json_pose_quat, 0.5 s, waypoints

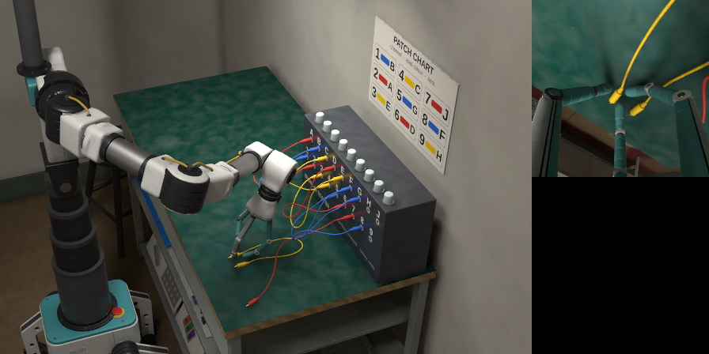R 423 -357 13, -41 2 -91, 12 -99 -7, 24, tips 0 -21 200, 12 8 196, -18 10 200. Base. Camera -80 -1931 1489, 28 76 -59, 94 -35 0
{"arm": {"position": [0.423, -0.357, 0.013], "rotation": [0.022, -0.976, -0.066, 0.207], "gripper": 0.024, "thumb": [0.000, -0.021, 0.200], "index": [0.012, 0.008, 0.196], "middle": [-0.018, 0.010, 0.200]}, "base": [0.000, 0.000, 0.000]}

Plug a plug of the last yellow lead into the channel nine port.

{"arm": {"position": [0.421, -0.357, 0.008], "rotation": [0.021, -0.975, -0.071, 0.209], "gripper": 0.029, "thumb": [0.000, -0.018, 0.200], "index": [0.019, 0.010, 0.202], "middle": [-0.015, 0.009, 0.200]}}
